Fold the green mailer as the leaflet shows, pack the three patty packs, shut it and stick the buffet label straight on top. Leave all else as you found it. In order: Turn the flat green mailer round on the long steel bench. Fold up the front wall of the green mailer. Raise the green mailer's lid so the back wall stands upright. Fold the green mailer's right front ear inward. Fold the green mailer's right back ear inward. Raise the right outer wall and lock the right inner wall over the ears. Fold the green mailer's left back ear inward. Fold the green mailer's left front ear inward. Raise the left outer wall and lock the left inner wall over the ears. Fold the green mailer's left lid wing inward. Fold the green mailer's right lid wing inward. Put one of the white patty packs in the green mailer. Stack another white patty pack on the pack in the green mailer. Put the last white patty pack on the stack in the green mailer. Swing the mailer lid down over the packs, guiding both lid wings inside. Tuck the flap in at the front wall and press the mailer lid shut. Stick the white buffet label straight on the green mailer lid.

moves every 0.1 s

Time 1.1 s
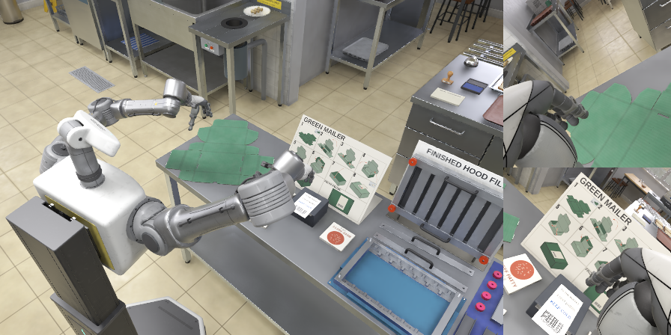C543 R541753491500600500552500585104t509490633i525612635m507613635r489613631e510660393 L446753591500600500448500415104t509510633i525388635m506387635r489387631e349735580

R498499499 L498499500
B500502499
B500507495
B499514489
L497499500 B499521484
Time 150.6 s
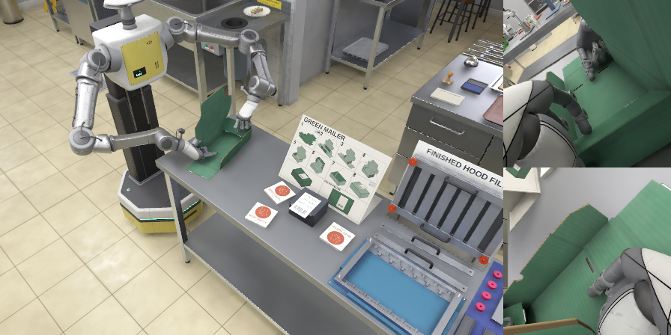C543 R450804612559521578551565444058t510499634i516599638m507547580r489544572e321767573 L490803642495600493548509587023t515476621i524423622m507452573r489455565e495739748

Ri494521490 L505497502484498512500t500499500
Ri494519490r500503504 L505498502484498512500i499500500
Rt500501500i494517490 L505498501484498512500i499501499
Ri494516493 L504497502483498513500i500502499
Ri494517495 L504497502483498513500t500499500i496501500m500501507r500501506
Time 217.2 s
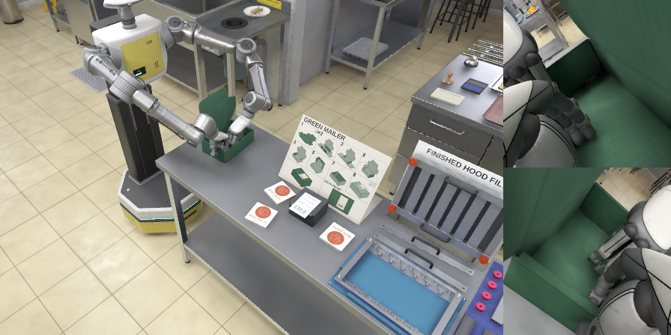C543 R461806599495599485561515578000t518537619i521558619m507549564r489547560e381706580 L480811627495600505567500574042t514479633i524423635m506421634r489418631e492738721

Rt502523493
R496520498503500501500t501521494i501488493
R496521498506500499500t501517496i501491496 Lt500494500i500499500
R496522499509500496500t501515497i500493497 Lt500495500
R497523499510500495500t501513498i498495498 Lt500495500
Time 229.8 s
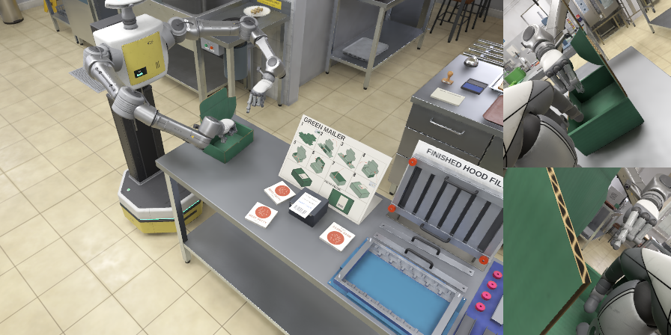C543 R472796617511597521546476585005t517536622i518566624m507547580r489543571e378721577 L504787666486597480554524581073t509510633i516388634m506453580r489457572e493728771

R498507500 L497499501499500500500t501494501i500509502
R498522501 L494500503497499501500t501490501i500513501
R498532501 L493501505496498502500t502489501i500514501
R499534502 L492501506496498503500t502489500i500511498
R499529500 L491500506496498503500t502490498i500510495
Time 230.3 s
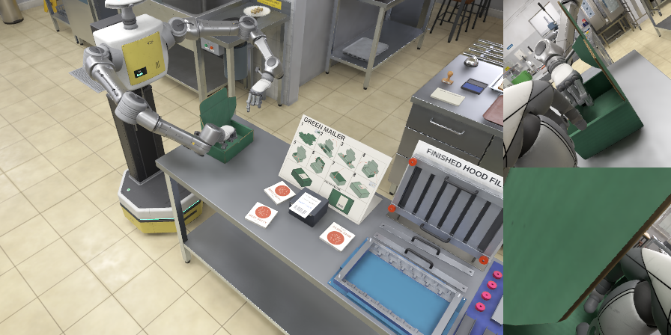C543 R472805617511597521546476585005t517536622i518566624m507547580r489543571e379729579 L502787667485596476552529581055t510499634i516402635m506453580r489456572e491730775

R498523500 L490500507496498503500t502490495i500505497
R498516500 L486499511496497502500t501496497i500503496
R498514501 L480497517495496502500t501497497i500500499
R498514502 L476495522495494502500t500497501i500505499m500500499r500500499
Rt499497503 L474496524495493503500t500500499i500500499m500499500
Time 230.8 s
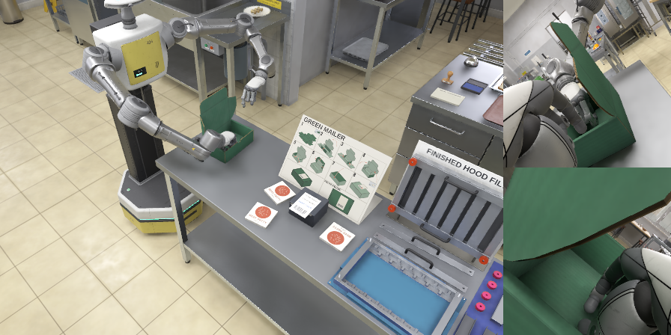C543 R472814617512597521547476585002t518539619i518566624m507547580r489543571e380734581 L495787673483593467546537581040t513488630i516411630m506453580r489456572e486729787

Rt499496504 L473496525495494504500t500498500i500502500
Rt499495504 L473496525495494504500t500493499i500506500m500500498r500500498
L479496519496495503500t500501499i500499500m501500500r500500501
Rt498494505 L489498509t499500500i500500499r500500501
Rt498493505 Lt500497500i501503499m500500498r500500499
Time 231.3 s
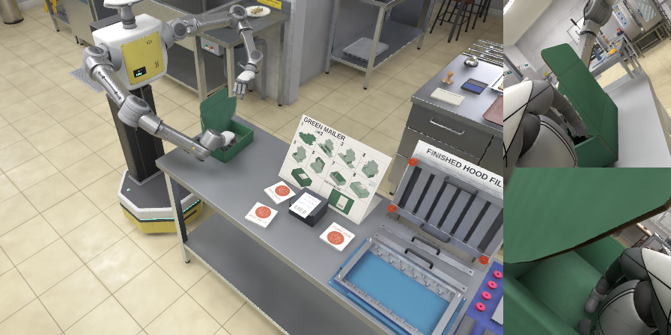C543 R472814617511597520547477585002t518539619i518566624m507547580r489543571e381734581 L482784684482589458535545582035t513485629i516414630m507453579r489457571e477726802

Rt498492506 L501500499500500500500t500502499i500498500m500500501r500500501
Lr500500501
Rt498491507 Lm500500502r500500501
Rt498490507
Rt498489507
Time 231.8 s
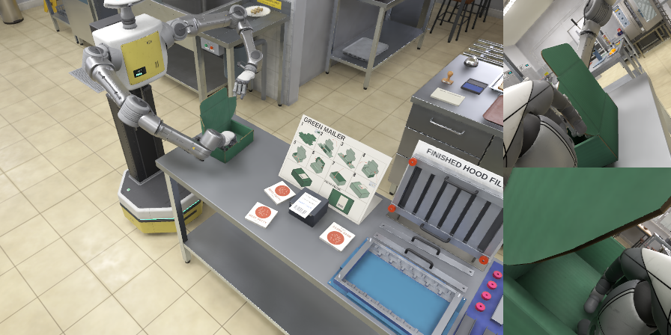C543 R472814617511597520547477585002t518538620i518566624m507547580r489543571e381734581 L482785685482589458535545582039t513487628i516412630m507453580r489456571e477726802

Rt497489507 L501500498
Rt497488507
L500500498
Rt497487507 L500500499
L500500499
L500500498
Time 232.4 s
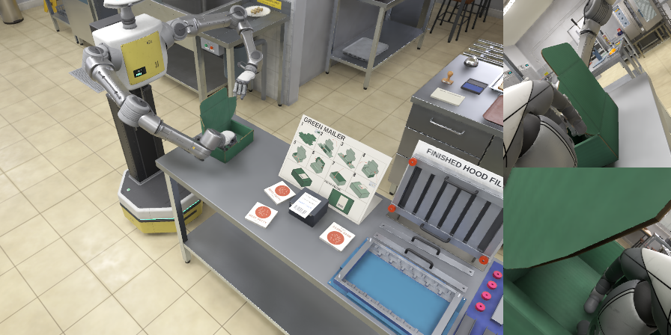C543 R472813617511597520547477585003t518538622i518566624m507547580r489543571e381734581 L483785684482589458535545582039t513487628i516412630m507453580r489456571e478726802

Rt497486506 L496500491
L492499482
Rt497485506 L489499477
L491499477
Rt497485506 L503499478500504500500
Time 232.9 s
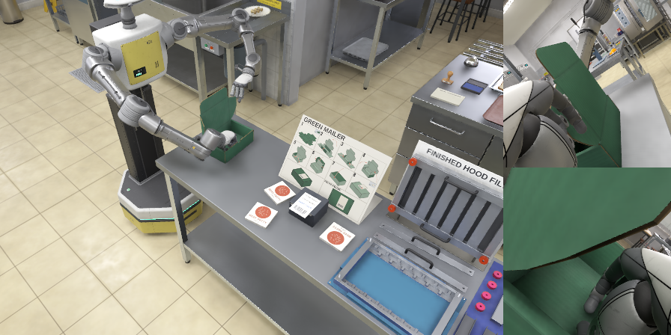C543 R472813617511597520547477585003t518537622i518566624m507547580r489543571e381734581 L479785676482589458535545582039t513487628i516412630m507453580r489456571e481729796

Rt497484506 L517499478500509500500
L523499474500514500500
Rt497484506 L520499468500516500500
L512499462500518500500
L502499459501519499500i499498500
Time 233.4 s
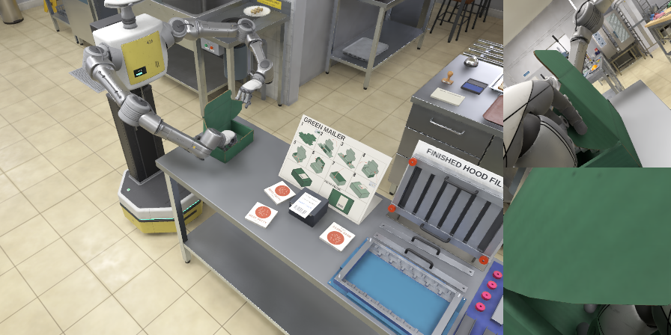C543 R472813617511597520547477585005t517536622i518566624m507547580r489543571e381734581 L487784665474589462550546573038t513487628i517413630m507454579r489456571e490736776

L493499462501519499500i499496500
L487500468501517500500i499493500
L493500487500506500500i499492500
L504500508500494499500i499493500
L510499524500487499500
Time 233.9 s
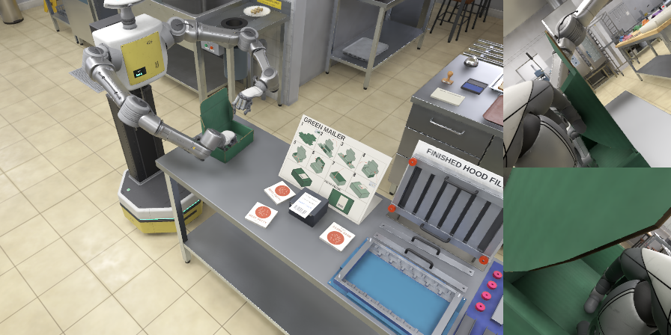C543 R472813617511597520547477585003t518537622i518566624m507547580r489543571e381733581 L486784653467589468565546561040t513488628i516411629m507453580r489457571e493739761

Rt497483506 L508499528500485500500
Rt497483506 L503501529500485500500
Rt497483506 L499501528500486500500i500501500
L498501519500490501500i500503500
Rt497482506 Li501503500
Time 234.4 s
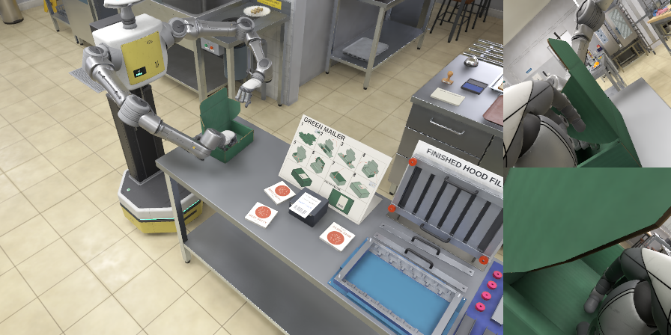C543 R472813617511597520547477585004t517536622i518566624m507547580r489543571e381734581 L487784667476589461548546575040t513487628i516409629m507453580r489457571e488734782

hold
hold
hold
hold
R498507500t496478506i500503500 L518494506505500496500
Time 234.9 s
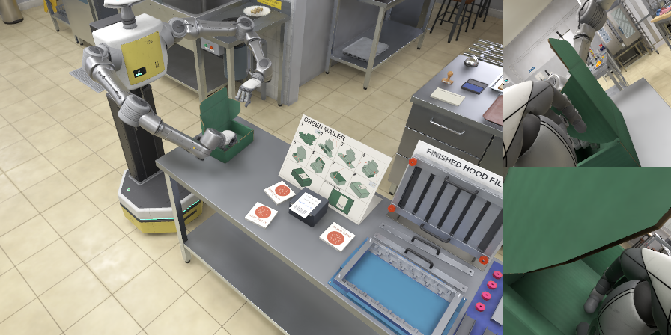C543 R472813617511597520547477585005t517536622i518566624m507547580r489543571e381734581 L488784667476589462547546575039t513487628i517411629m507453580r489457571e488734782

R498498500t496476505i500504500 L534487510508498493500
R497490499t496476504 L538479504504494493500
R497483499 L530475494497491494500
R497468500t499491500 L524469487491488495500
R498453500t502510498 L521468483488486495500
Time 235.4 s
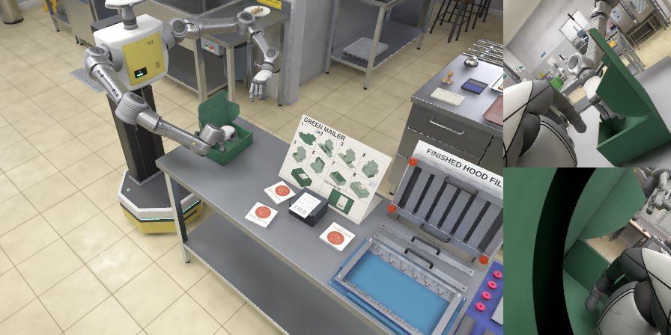C543 R472803617511597521546476585030t513513626i518570624m507547580r489543571e379728579 L506773665491590458540542581039t513487628i517411629m507453580r489457571e488726783

R496452497t503517496 L521469482487485495500
R494459490500501501500t503516497 L523470482488485495500
R490473476500502501500 L524472485489484495500
R486485464499503501500t501504499 L525475489491483495500
R483492457499504500500 L527478495494481496500
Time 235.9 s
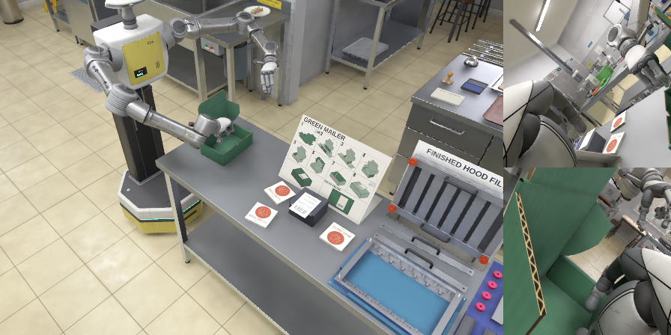C543 R468788606511598519550478584012t516531623i518570624m507547580r489543571e373715574 L520758658512581443521554581039t513487628i517411629m507453580r489457571e487727785

R485492458499506499500 L529479499495480497500
R495491466500509496500 L530480503497480497500
R505488476500511492500e486501494 L529483505498481497500
R513486482501513489500 L526489509502481498500
R516484485501514488500 L522496514505482499500
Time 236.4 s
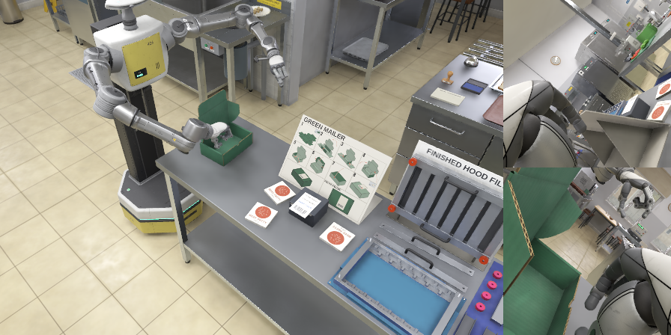C543 R471782591526595517561470573011t516531622i518570624m507547580r489543571e363714569 L537750661534579450495555583039t513487628i517411629m507453580r489457571e487718787

R516484486502514488500 L519498518507483499500
R516484487501514488500 L516502521508484500500
R514486485501515489500 L513503523509484502500e495450491
R511486483501515490500 L511506525511485503500e494453490
R506488479500516491500 L506511528514487503500e494457487
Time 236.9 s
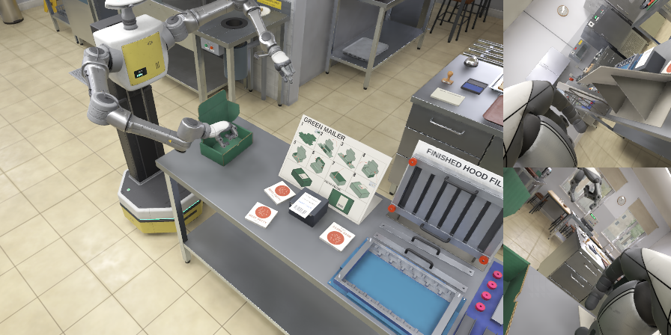C543 R479774583546588509571457555011t516531622i518570624m507547580r489543571e356719566 L545753673542587473470542586039t513487628i517411629m507453580r489457571e484693785

R501489474500518493500 L500513530516489504500e493462489
R499490471500519495500 L494515532518490505500e493468490
R498490470500519496500 L491517533519491506500e494474490
R496492471499519497500 L487516530518494507500e496482491
R493493470499519498500 L482515525516497508500e497488495
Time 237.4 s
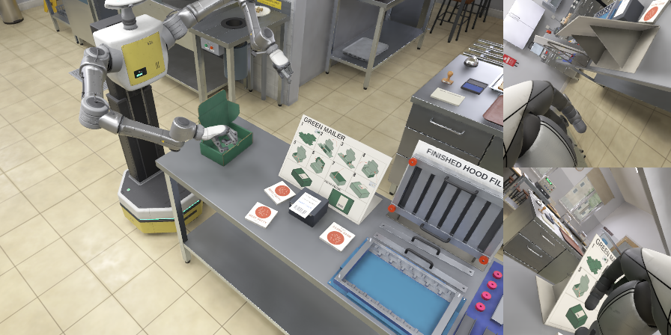C543 R480770568553585494581452532011t516531622i518570624m507547580r489543571e348722563 L542760689536593502455515588039t513487628i517411629m507453580r489457571e479679784

R487496471499519500500 L472513517513503510500e498494499
R480501472499518504500 L463510509509508511500e498499503
R475504473499518506500 L455507503506512513500e498503507
R473505473499518507500 L451505501505514513500e499507507
R471506475500518508500 L449505502504515514500e499508508
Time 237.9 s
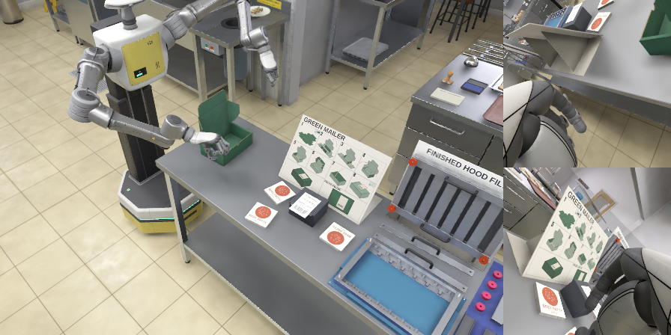C543 R468771551540588475591459501011t516531622i518570624m507547580r489543571e341713562 L521766695516598513469492595039t513487628i517411629m507453580r489457571e477680789

R469507477500517510500 L448503502503516514500e499509509
R465508482500515512500 L447502503502516513500
R460510487500513514500 L448502503502516513500
R456511490500512516500 L461501502501512510500
R455512492501511517500 L481499500
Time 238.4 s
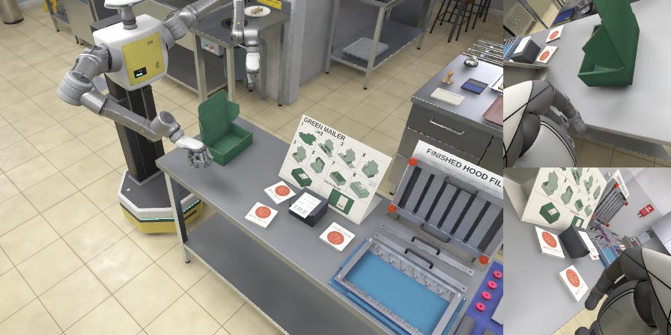C543 R448777543513594469595480478011t516531622i518570624m507547580r489543571e338695564 L497767696501599514495486599039t513487628i517411629m507453580r489457571e475682793

R457511496502509516500
R458510501503507515500e497479506
R462508513506502513500e488489502
R466505527509495510500e481497499
R470501537511490507500e478494500
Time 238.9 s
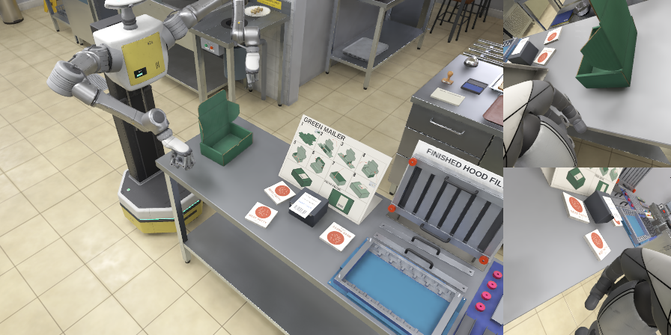C543 R427781549491597478597503474011t516531622i518570624m507547580r489543571e331687565 L497767696500599514495486599039t513487628i517411629m507453580r489457571e475682793

R472499542513488505500e479493501
R473497543513487504500
R473496543512487503500e481490504
R473495544511487503500e482491504
R473494544511486503500e484490505
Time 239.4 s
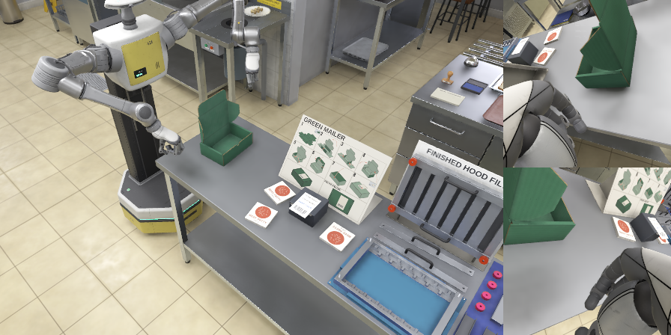C543 R413780571487599495599512497011t516531622i518570624m507547580r489543571e318683566 L497767696500599514495486599039t513487628i517411629m507453580r489457571e475682793

R481495532508490502500e490494503
R491498515504495501500
hold
hold
hold
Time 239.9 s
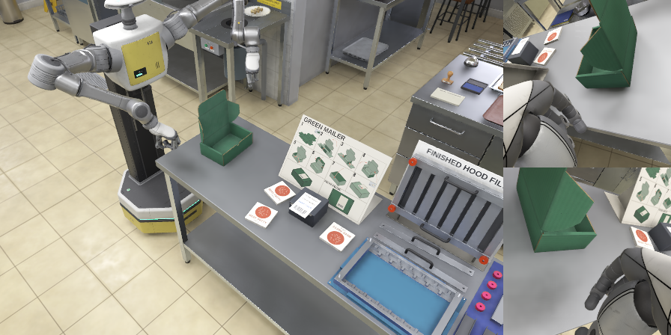C543 R409780576486599499599514505011t516531622i518570624m507547580r489543571e315681567 L498767696500599514495486599039t513487628i517411629m507453580r489457571e475682793

hold
hold
L497498502
hold
hold
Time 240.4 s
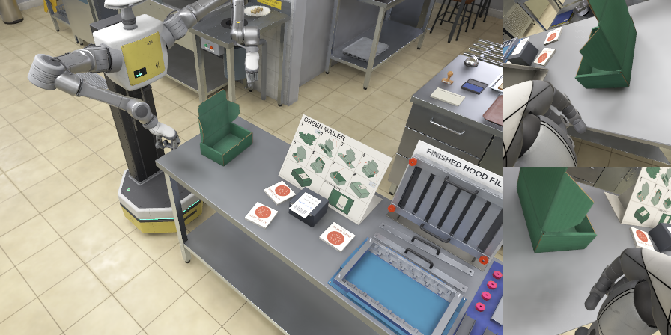C543 R409779577486599499599514505011t516531622i518570624m507547580r489543571e315681567 L497767696500599514495486599039t513487628i517411629m507453580r489457571e475682794

hold
hold
Le503508500
R499499501 Le504513502
Le504514503
Le503512503
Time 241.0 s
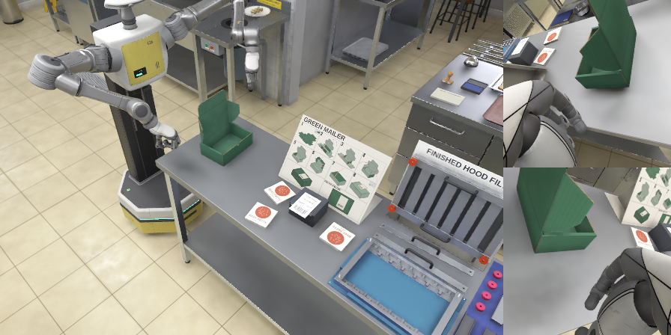C543 R409779577486599499599514505011t516531622i518570624m507547580r489543571e315681567 L497767696500599514495486599039t513487628i517411629m507453580r489457571e476686795

Le503513502
Le503512501
Le504513500
Le504513500
Le503513502
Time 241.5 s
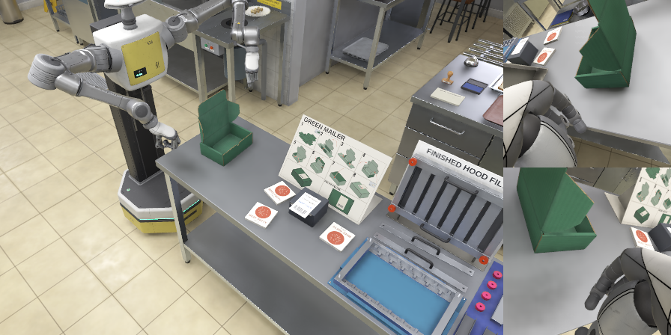C543 R409779577486599499599514505011t516531622i518570624m507547580r489543571e315681567 L497767696500599514495486599039t513487628i517411629m507453580r489457571e476693797

Le503513501
Le503514502
Le504515500
Le504517500
Le504519500
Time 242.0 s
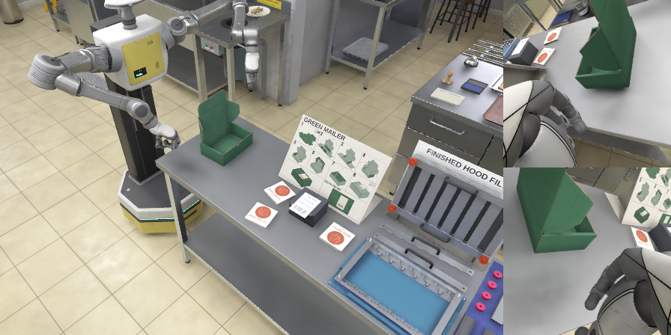C543 R409779577486599499599514505011t516531622i518570624m507547580r489543571e315681567 L497767696500599514495486599039t513487628i517411629m507453580r489457571e477699799

Le504521500
L499499500e504523501
Le505527499
Le505530498
Le505535497
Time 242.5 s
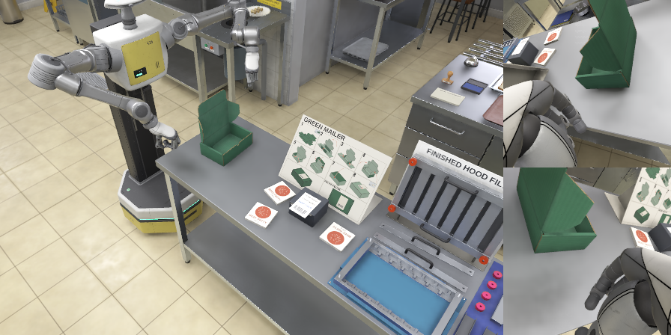C543 R409779577486599499599514505011t516531622i518570624m507547580r489543571e315681567 L497767696500599514495486599039t513487628i517411629m507453580r489457571e478711800

Le505541497
Le504539494
hold
hold
hold
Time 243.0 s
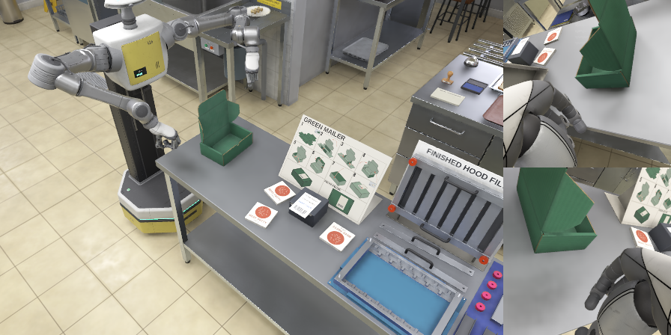C543 R409779577486599499599514505011t516531622i518570624m507547580r489543571e315681567 L497767696500599514495486599039t513487628i517411629m507453580r489457571e479724799

hold
hold
Re500507498
Re495518495
Re490526493
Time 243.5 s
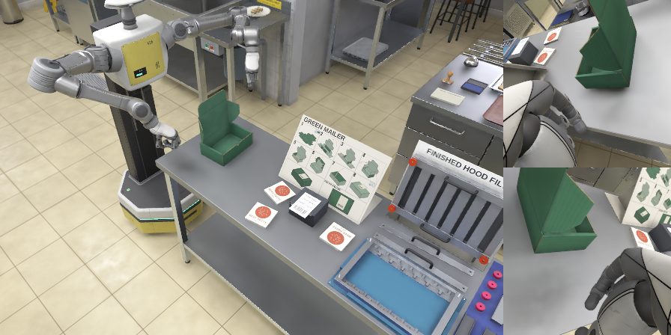C543 R409779577486599499599514505011t516531622i518570624m507547580r489543571e314684566 L497767696500599514495486599039t513487628i517411629m507453580r489457571e479724799

Re488531492
R499500500e491530493
Re492530494
Re494529495
Re492532495
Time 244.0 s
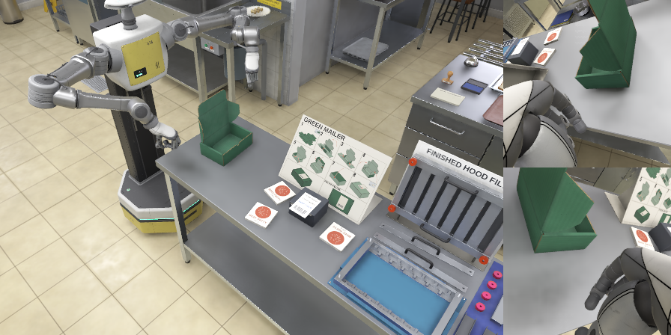C543 R409779577486599499599514505011t516531622i518570624m507547580r489543571e308699563 L497767696500599514495486599039t513487628i517411629m507453580r489457571e479724799

Re494532496
Re496532497
Re498532498
Re498535498 Le502503498
Re498536499 Le501502498
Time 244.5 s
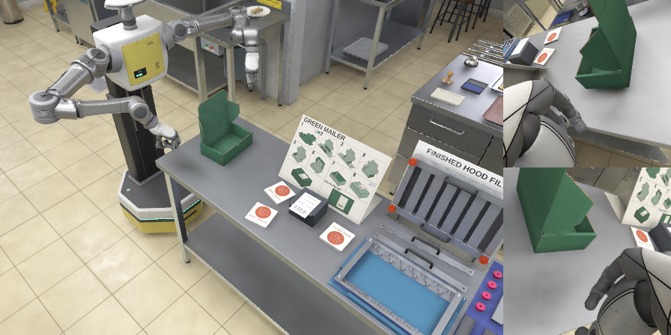C543 R409780577486599499599514505011t516531622i518570624m507547580r489543571e304715562 L497767696500599514495486599039t513487628i517411629m507453580r489457571e479724799

Re500528500
hold
hold
R499499501
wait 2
B500497501
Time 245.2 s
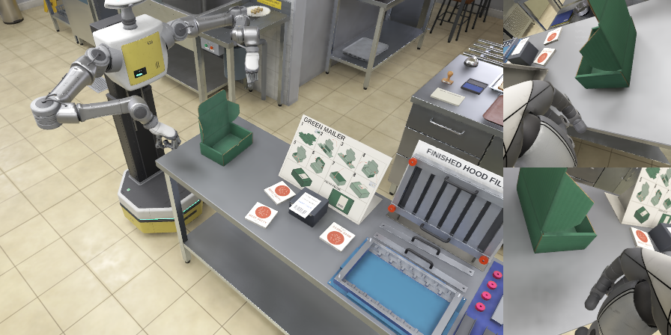C543 R409779577486599499599514505011t516531622i518570624m507547580r489543571e304722562 L497767696500599514495486599039t513487628i517411629m507453580r489457571e479724799

B500492504
B500486508
B501480512
B501474515
B501467518
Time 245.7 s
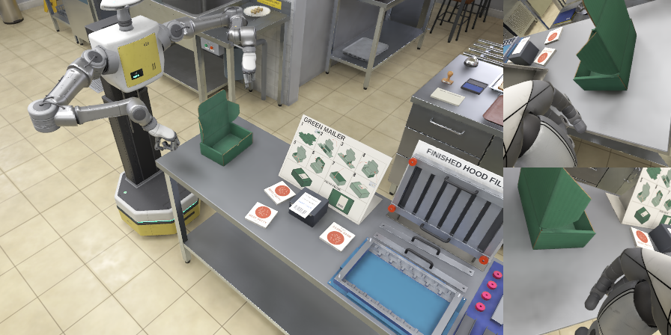C543 R409779574486599499599514507011t516531622i518570624m507547580r489543571e303722554 L493767695499599514493486599039t513487628i517411629m507453580r489457571e471724797

B501462520
B502456524
B502451527
B503447529
B503443531
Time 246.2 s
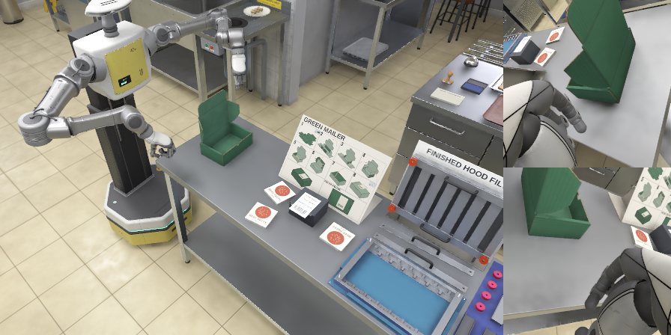C543 R406779561486599497598514517011t516531622i518570624m507547580r489543571e303722533 L479767690498599514483486598039t513487628i517411629m507453580r489457571e449724790

B503438534
B503434537
B504432538
B504429539
B504427540
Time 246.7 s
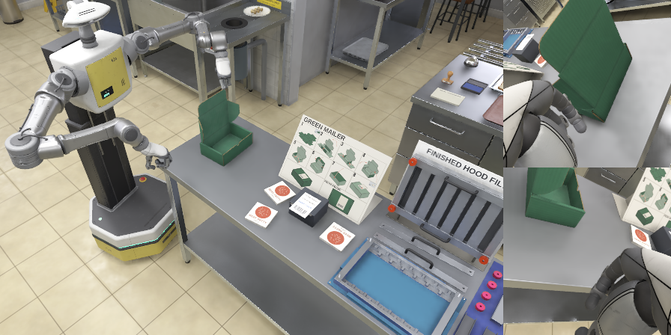C543 R405779543487599496595514529011t516531622i518570624m507547580r489543571e307722502 L460767680496599514471486595039t513487628i517411629m507453580r489457571e418724776

B504425542
B504424542
B504422543
B505423542
B505423542
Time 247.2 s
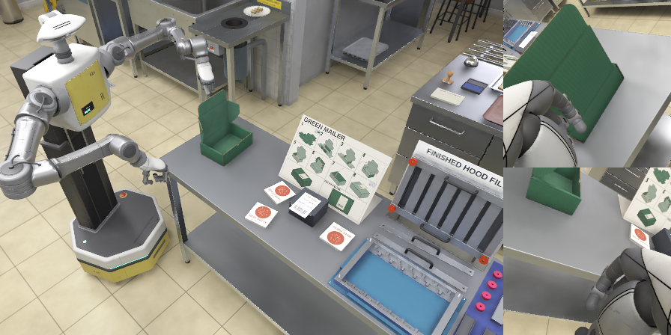C543 R407779522488599494589514543011t516531622i518570624m507547580r489543571e316722467 L440767666494599513457486589039t513487628i517411629m507453580r489457571e384724754

B504424542
B504425542
B504427541
B504430539
B504433537
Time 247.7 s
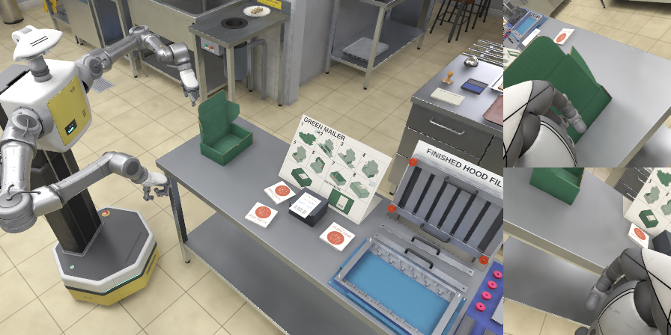C543 R412779503489599492582514556011t516531622i518570624m507547580r489543571e330722435 L423767650492599512444486582039t513487628i517411629m507453580r489457571e354724729

B503435535
B503439533
B503443531
B503448529
B502453526
